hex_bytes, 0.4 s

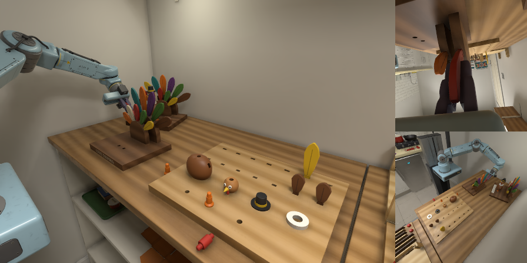R -286 245 859, 55 66 -51, 68 0 73, 6. Base. Camera 363, -1 38 93, 100 1 0

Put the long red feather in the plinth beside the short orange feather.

7F9803809800800800B63800800800
